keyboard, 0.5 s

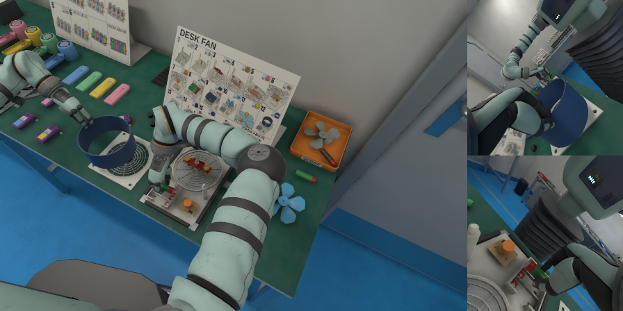R -164 673 329, 1 100 -1, -42 0 -91, 5, tips 13 27 104, 13 52 105, 6 37 53. L -413 626 504, 25 96 -13, -85 29 45, 0, tips 13 -33 104, 18 -41 105, 3 -43 105. Base. Camera 738, 4 84 55, 100 -4 0

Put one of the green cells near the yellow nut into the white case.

R> a6 f6 e2 x5 thumb -1 -1 1 middle 0 1 -1
